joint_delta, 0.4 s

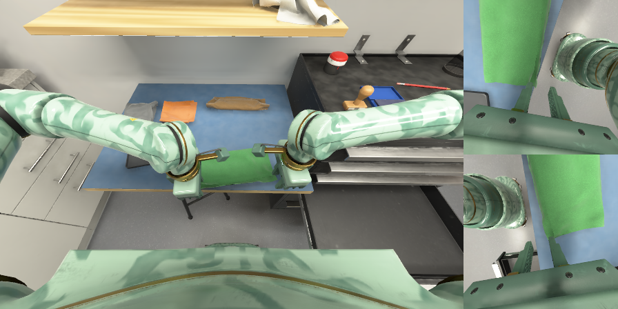R joints 96 43 -102 136 104 -94 28, 337 -135 881, 2 6 -100, 100 9 3, 32. L joints 93 33 -100 137 104 -99 51, 314 93 881, 3 -6 -100, -100 -8 -3, 32. Torso joints 280. Base. Head 0 58. Camera 159 0 1301, 53 0 -85, 0 -100 0

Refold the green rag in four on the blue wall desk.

R521510494501509509629499 L495484540440543507317500 B500500500
